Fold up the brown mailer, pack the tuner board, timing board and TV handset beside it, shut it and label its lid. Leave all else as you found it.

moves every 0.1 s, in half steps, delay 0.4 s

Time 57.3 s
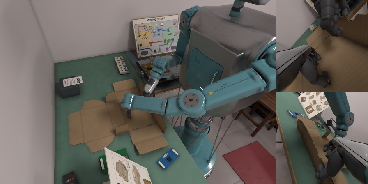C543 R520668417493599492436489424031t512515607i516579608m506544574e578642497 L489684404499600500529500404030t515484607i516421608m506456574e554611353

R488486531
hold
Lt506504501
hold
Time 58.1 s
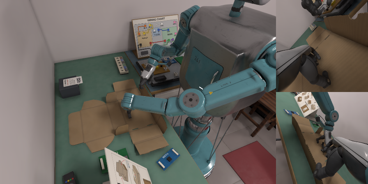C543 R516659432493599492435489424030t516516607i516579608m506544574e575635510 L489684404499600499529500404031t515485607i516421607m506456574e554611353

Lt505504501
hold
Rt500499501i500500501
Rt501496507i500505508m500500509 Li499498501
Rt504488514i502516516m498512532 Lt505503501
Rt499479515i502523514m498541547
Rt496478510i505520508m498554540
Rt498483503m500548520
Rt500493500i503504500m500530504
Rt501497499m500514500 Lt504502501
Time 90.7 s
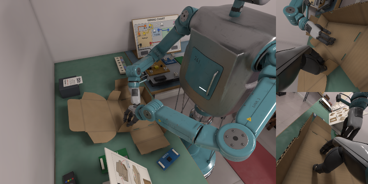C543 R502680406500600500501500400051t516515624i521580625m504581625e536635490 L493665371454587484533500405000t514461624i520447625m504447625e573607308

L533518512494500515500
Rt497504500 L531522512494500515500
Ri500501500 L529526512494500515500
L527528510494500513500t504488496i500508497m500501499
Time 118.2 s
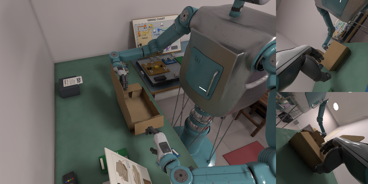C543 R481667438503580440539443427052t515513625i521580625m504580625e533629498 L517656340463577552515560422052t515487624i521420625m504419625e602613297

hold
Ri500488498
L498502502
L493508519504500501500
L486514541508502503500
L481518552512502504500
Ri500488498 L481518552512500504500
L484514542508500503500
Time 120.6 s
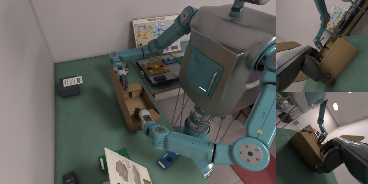C543 R481667438504580440539443427052t515513625i521580625m504580625e533629498 L505669376466586538522547414053t515487624i522419625m504419625e586618308

Ri500488498
L498504502t500495500i500500499m500505500
L495508505498500502500i500499500
L495512505497500504500t500495500m500505500
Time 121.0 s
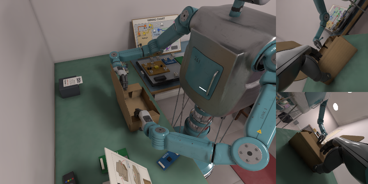C543 R481667438504580439539443428052t515513625i521580626m504580625e533629498 L505669375466586538522546414053t515487624i522418626m504419625e586618308

Ri501488499 L496514501497500508500t500496500m500499500
L498514500495500507500t500496500
L498514500491498507500t500496500
L498514500487496506500t500496500
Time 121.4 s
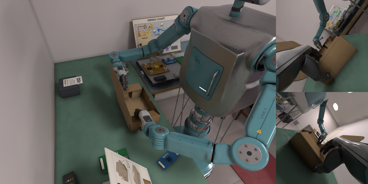C543 R481667438504580440539443428052t515513625i521580625m504580625e533629498 L505670376465586537521546414048t515483624i521418625m504423625e585619309

L498512498479494505500t500497500i501500500
L498510498473492504500t500497500i501500500e473454476
L498508500471490502500t500497500i500501500
L500506502473492502500t500497500i499500500e454434484
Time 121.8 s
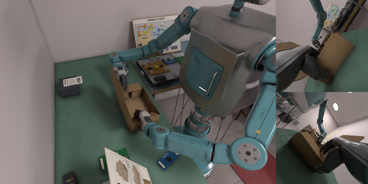C543 R481667438504580439539443427052t515513625i521580625m504580625e533629498 L504673376460586533520543412045t515479624i521417625m504421625e586620309

L500504502477494503500t500497500
L500506502480492501500t500497500
L500508502478490501500t500497500
L498510502473488502500t500497500
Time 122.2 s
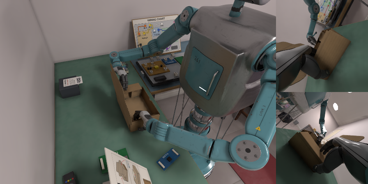C543 R481667438504580440539443427052t515513625i521580625m504580625e533629498 L504675375456589514524526407042t515476624i521416625m504421625e579608304

L496510499473488506500t500497500
L496510497479488509500t500497500
L498510498485492508500t500497500i501500500
L498512498
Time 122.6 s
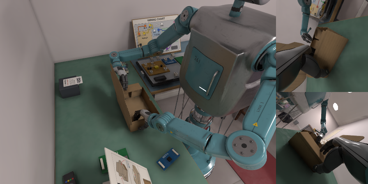C543 R481667438504580440539443427052t515513625i521580625m504580625e533629498 L504676375454589497529512405039t515472624i521416625m504421625e580612307

Ri500488498 Lt499498500
Lt499498500m501500500
hold
Ri500488499 Lt500497500
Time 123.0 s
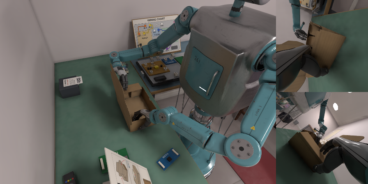C543 R481667438504580440539443427052t515513625i521580625m504580625e533629498 L504677375450585482535501406036t516469624i521415625m504420625e582618310

hold
L500504498t501496498i500505500m500502500
L500510498497500508500t502484494i499513499m500507499
L502516500492500517500t503473488i499521498m500511498
L504514503491500523500t504472487i499522497m500512497
L502510502491500521500t505473488m500510498
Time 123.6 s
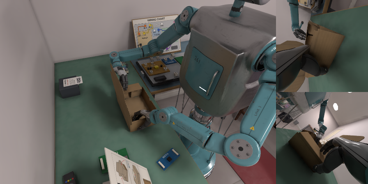C543 R481667438504580440539443427052t515513625i521580625m504580625e533629498 L504678375450585481535500406034t515466625i521415625m504419625e583618310

L503512504494502517500t503471487i500515497m500507499
L505514505494504515500i500514496m500505499
L505516505493504521500t502471486
L505518505492506527500i499512497
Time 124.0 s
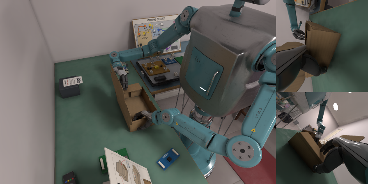C543 R481667438504580440539443427052t515513625i521580625m504580625e533629498 L504678374441578477536500407020t516462623i521426625m504428623e588623312

L507522505492506531500
L507524505490506533500i499508498
L509528505490508533500
L511532506494508529500i500503499
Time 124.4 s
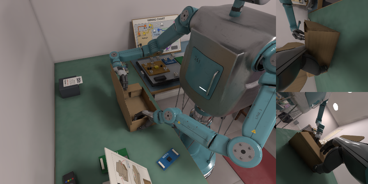C543 R481667438504580440539443428052t515513625i521580625m504580625e533629498 L503677374437573473538499407014t519462623i521432624m504433623e590626313

L513534506499508524500
L513536506504508519500
R498502500500500500500 L498502500502500498500
Ri501488500
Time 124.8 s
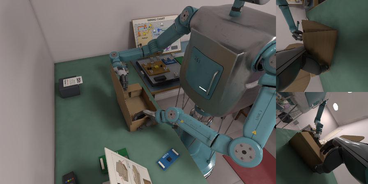C543 R481667438504580440539443428052t515513625i521580625m504580625e533629498 L503676374430564468538496408010t524462624i520438622m504434622e593629315

Lt499472487i500509498m500505500
Lt500475488i500512496
Ri500494499 Lm500505499
Ri499495499 L499504504t500473486i499512496m500505499
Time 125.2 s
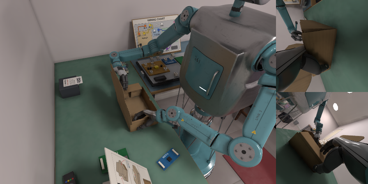C543 R481666438504579439539442428051t515513625i521577625m504580625e533629498 L503676373436569465540492409005t520455622i521436623m504434622e590628315

Ri499496499 L499508504500508516500
Ri499497499 L501512506499510522500
Ri500498499 L503516506498512528500t500472485i500510497
L503520506496512530500t498471484i500508497
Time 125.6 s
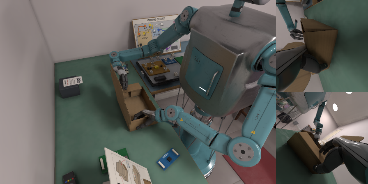C543 R481666438504579439539442428050t515513625i522576626m504580625e533629498 L502676373433566466540494409004t521455623i521437623m504436623e592629316

Ri500498500 L504524503494510529500
Ri499498500 L506524501492508529500
Ri499499500
R498500498500500500500 L498502500502500498500
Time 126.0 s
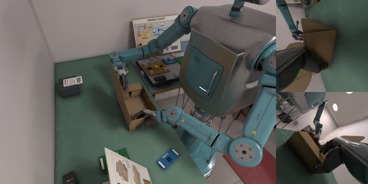C543 R481666438504579439539442428050t515513625i521577625m504580625e533629498 L502675374428562468538497408004t523457624i521438623m504437623e594630317

R498500498i500499500 L498504500
Lt498473485i500510497
Lt499472485i500513496m501508497
Ri500501501
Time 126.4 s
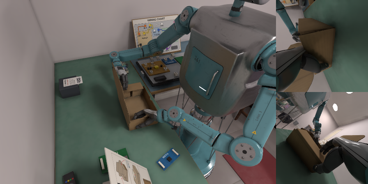C543 R481666439504579439539442428051t515513625i521579625m504580625e533629498 L502674374425557465538493408004t524456623i521437623m504437623e593630316

hold
hold
Ri500501500
hold
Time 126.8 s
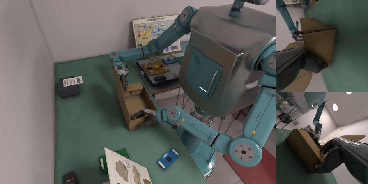C543 R481666438504579439539442428051t515513625i521578625m504580625e533629498 L502675374428560467539495408004t522454623i521436623m504435624e594631317

hold
hold
R499494506502506500500
R501486510506510501500i500499499
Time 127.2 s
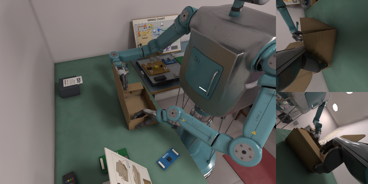C543 R481666438504579439539442428052t515513625i521580626m504580625e533629498 L502675374427560467538496408004t522454623i521436623m505435624e594631317

R506484499508508503500 Lt500472485
R512488483508506503500
R516496472508504503500
R514504470508502503500
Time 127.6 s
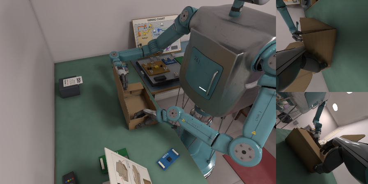C543 R481665439502580440537443427052t515513625i521581626m504580625e535629501 L502675374427560467538496408004t522454623i521436623m505435624e594631317

R513516476508500501500
R510526483508502501500t500501500i500501500
R507530493508502503500
R504526501506500503500i500500501
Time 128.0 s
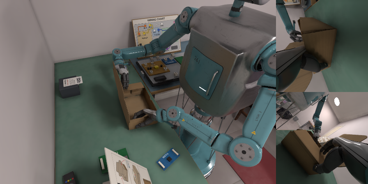C543 R484663436498583445535449422052t515513625i521580625m504580625e538630502 L502675374427560467538496408004t522454623i521436623m505435624e594631317

R501516504
hold
hold
Ri501497500
